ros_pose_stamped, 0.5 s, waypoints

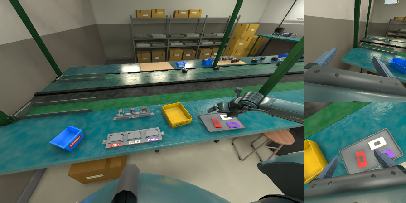R 452 -481 102, 52 -14 -84, -27 -96 -1, 110. L 167 659 240, 93 35 -9, 33 -93 -19, 110. Base. Head -10 40. Camera 113 -15 533, 75 -14 -64, -18 -98 0
right_pose: {position: {x: 0.4520, y: -0.4806, z: 0.1015}, orientation: {x: 0.951, y: -0.134, z: 0.278, w: 0.033}}
right_gripper: {position: 0.1100}
left_pose: {position: {x: 0.1670, y: 0.6587, z: 0.2402}, orientation: {x: -0.734, y: -0.062, z: -0.651, w: 0.182}}
left_gripper: {position: 0.1100}
base: {forward: 0.0000, left: 0.0000, turn_left: 0.000}
head: {pan: -0.181, tilt: 0.699}

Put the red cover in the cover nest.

right_pose: {position: {x: 0.4448, y: -0.4944, z: 0.0549}, orientation: {x: 0.951, y: -0.133, z: 0.278, w: 0.038}}
right_gripper: {position: 0.0558}
base: {forward: -0.0002, left: -0.0002, turn_left: 0.000}
